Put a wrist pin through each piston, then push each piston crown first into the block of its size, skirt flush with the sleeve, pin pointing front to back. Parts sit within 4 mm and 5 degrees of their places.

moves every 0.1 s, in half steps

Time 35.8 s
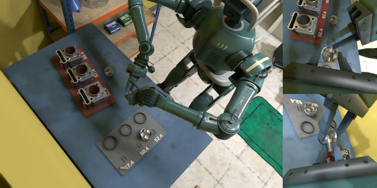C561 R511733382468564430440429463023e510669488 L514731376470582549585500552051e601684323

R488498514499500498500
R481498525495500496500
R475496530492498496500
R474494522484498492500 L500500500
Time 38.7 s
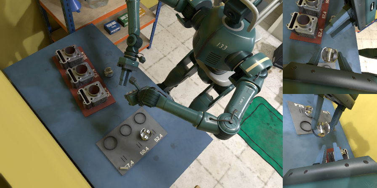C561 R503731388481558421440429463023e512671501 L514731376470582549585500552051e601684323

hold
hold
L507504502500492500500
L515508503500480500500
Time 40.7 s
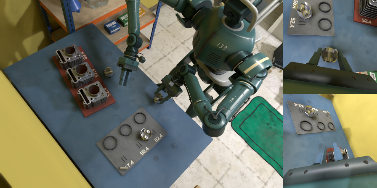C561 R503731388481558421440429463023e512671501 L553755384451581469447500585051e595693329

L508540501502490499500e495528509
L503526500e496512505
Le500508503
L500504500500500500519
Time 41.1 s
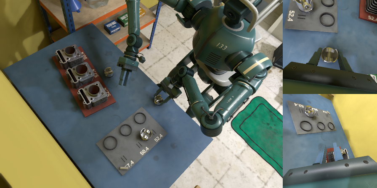C561 R503731388481558421440429463023e512671501 L553759384452582468445500584052e594697330

hold
hold
hold
R502502499502502499503 L497496500
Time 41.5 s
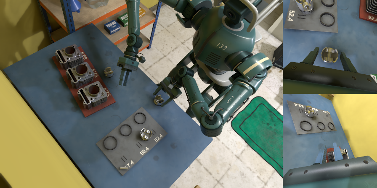C561 R503731388481558421440429463023e512670501 L553760384452582468445500583070e594698330

R507504490504506495500 L489480499500502500500
R516510475508514491508 L483464491500506500500
R527518454512524483500 L487454460500514497500
R538524438516534475510e492500398 L495450425502522493500e586436429
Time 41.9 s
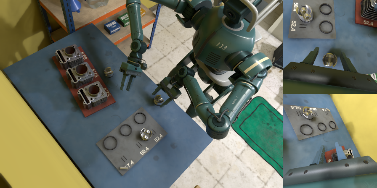C561 R507734381476565428428438468038e510671492 L551752378451583472451501587070e598692326

R547530423518542468500e501498373 L504446401504530492500
R554532416515546463511e512504365 L514444391504534492500
R560532414511546461500 L523444389501534492500
R560530411505546461512 L533444392501532492500
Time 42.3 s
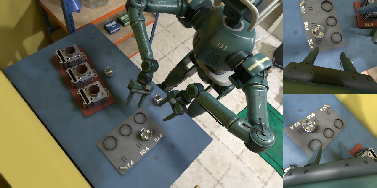C561 R519741362474579444407463491058e512672464 L554739355451586487474500597070e629680311

R562530407498548458500 L538444395500532490500
R561530405494546459510 L542446400500534490500
R554526413490542465500 L542448410500532490500
R545522425488536471503 L537454424498530491500
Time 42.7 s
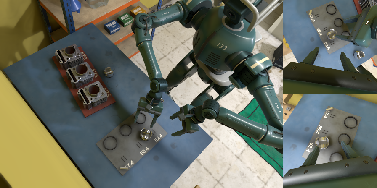C561 R532747343480583448403491524075e520683443 L563728335455589499497500600070e656678310

R533514444488526481500e530522454 L529466445500522493500
R520510464491516489500 L519478465499514496500
R508504484 L508490484
L502498496499502498500
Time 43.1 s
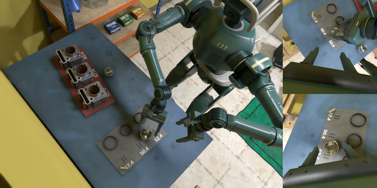C561 R536749336480582447406500534075e526687436 L566724329457590503506500600070e663679311

hold
hold
hold
R498510497 L485508491500500500497
R497524492499500498500 L470516480500500500489
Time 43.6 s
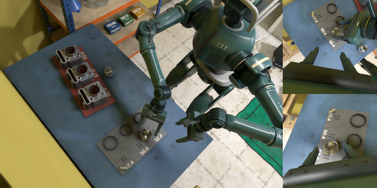C561 R535750336480582446406500534075e526687435 L565724328458590503506500600070e662679311

R497538492 L448530469e454494493
R496542495 L433540458500498500491e434492493
R499536498 L421544450
R499524498 L416546446500498500491
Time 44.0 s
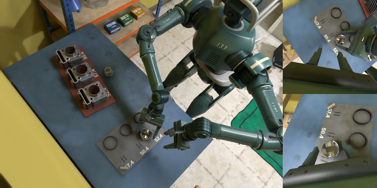C561 R535758335481582446406501534075e527692434 L552732319458591503506500600051e649678309

L413550446500496500500
R500502500500500500460 L411550447498496501491
R500500500500500500460 L412548444
R500498503500498500460 L416546446498498501493
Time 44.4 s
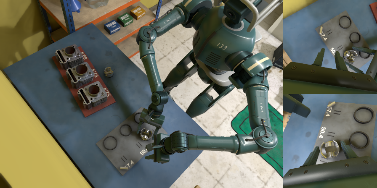C561 R535759335481582446406500534065e527693434 L533742307458591502504500600034e630682311

R496492511500492500460 L417546448
R487482523500484500460 L425542455498498501497
R478466540498472501490 L443532465
R471452558498460501490 L466520478500498500500
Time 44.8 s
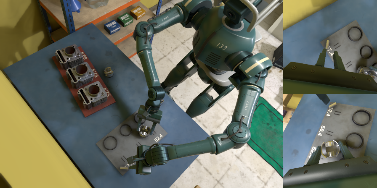C561 R532756340488582444402500522056e522690441 L517751297458591501503500600024e611689317

R464444571500452500490 L484508489
R460438579500446500500 L495502496
R459436585500442500500
R459436585500442500500
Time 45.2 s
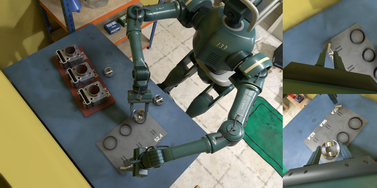C561 R524743356509582443401500483056e512686461 L515752296458591501502500600024e608690319

R463442576500448500500
R468450567500454500500
R476464551500466500500
R486478534499478498500
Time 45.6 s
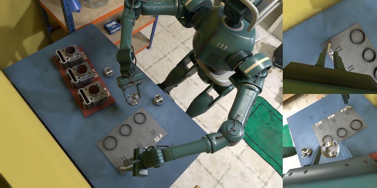C561 R517732371527582449412500452056e509686473 L515752296458591501502500600024e608690319

R494490515500488500500
hold
hold
hold
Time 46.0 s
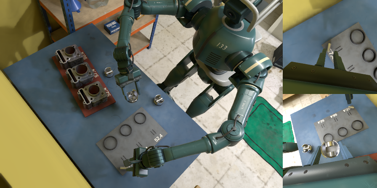C561 R516731373530582451415500448056e509686474 L515752296458591501502500600024e608690319

R500498500500500497500 L496512498
L493526498
R502500499500500497500 L493538498
L493542498
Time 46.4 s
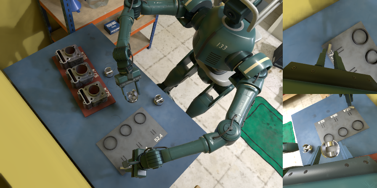C561 R516731373531581451415501448056e509687474 L514757295458591501502500600024e606693320

L496536498
L498526501
L500512500
L500504500498500501476
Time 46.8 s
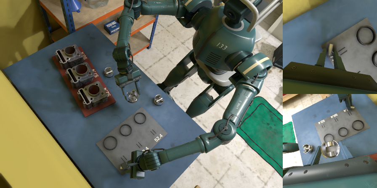C561 R517731372531581451415501448056e509687474 L513763295458591501502500600024e604696322

hold
hold
hold
L501498502
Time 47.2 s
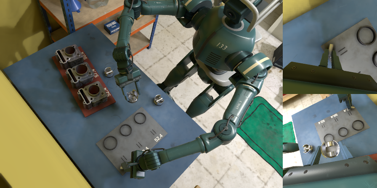C561 R517731372531581451415502448056e509687474 L513763295458591500502501600012e605696322

L504492512497506500500
L508486524490514500500
L514474545480524500500e530460477
L522462564473534501500
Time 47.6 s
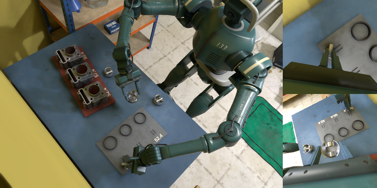C561 R517731372531581451415502448056e509686474 L515760301458591497512509599012e609692318

L524452580470542503500
L527450590466546506500
L525448592466548511500
L524446593468548517500
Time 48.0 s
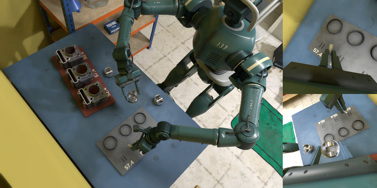C561 R517731373531581451415502448056e509686474 L521750319451586489542534584012e619681314

L525446595470550520500
L523446596473550524500
L523446596475550527500
L519448594478546527500e532490493
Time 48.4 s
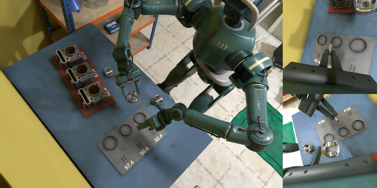C561 R517731373531581451415502448056e509686474 L526738340433574493560559555012e628678311

L508458590485538524500
L494472580491526517500
L485486562497514510500
L483496541
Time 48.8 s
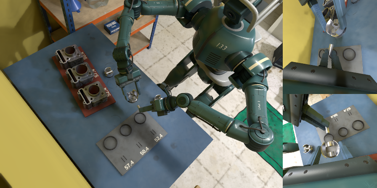C561 R517731373531581451415502448056e509687474 L526731356423564502560571537012e626678312

L487500520
L496500505500500500500
hold
hold
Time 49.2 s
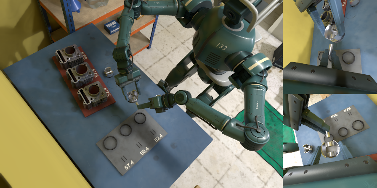C561 R517731372531581451415501448056e509687474 L524731359423564503560571537012e624679312

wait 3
L498498501
L496498505497500500500
L495498509
L495498509497500500500
